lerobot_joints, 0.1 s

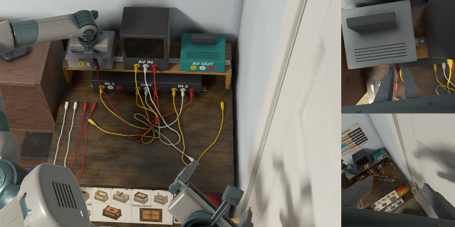R joints 34 137 30 125 -30 64 -126, 305 -221 677, 66 30 -69, 5 -93 -36, 128. L joints 107 65 -120 90 -92 71 -115, 624 551 153, 13 11 -98, 64 -77 0, 20. Torso joints 789. Base. Camera -41 -419 1527, 41 38 -83, 66 -75 -1
{"right_j1.pos": 34.5, "right_j2.pos": 136.7, "right_j3.pos": 30.4, "right_j4.pos": 125.0, "right_j5.pos": -30.3, "right_j6.pos": 63.6, "right_j7.pos": -126.4, "right_grip.pos": 100, "left_j1.pos": 107.2, "left_j2.pos": 65.1, "left_j3.pos": -120.3, "left_j4.pos": 90.2, "left_j5.pos": -92.1, "left_j6.pos": 70.8, "left_j7.pos": -115.5, "left_grip.pos": 16, "t1.pos": 789.5, "forward.pos": 0.0, "left.pos": 0.0, "turn_left.pos": 0.0}

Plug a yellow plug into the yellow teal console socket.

{"right_j1.pos": 34.5, "right_j2.pos": 136.7, "right_j3.pos": 30.4, "right_j4.pos": 125.0, "right_j5.pos": -30.3, "right_j6.pos": 63.6, "right_j7.pos": -126.4, "right_grip.pos": 100, "left_j1.pos": 109.7, "left_j2.pos": 66.5, "left_j3.pos": -120.2, "left_j4.pos": 96.6, "left_j5.pos": -94.3, "left_j6.pos": 74.4, "left_j7.pos": -103.6, "left_grip.pos": 16, "t1.pos": 789.4, "forward.pos": -0.1, "left.pos": 0.0, "turn_left.pos": 0.0}
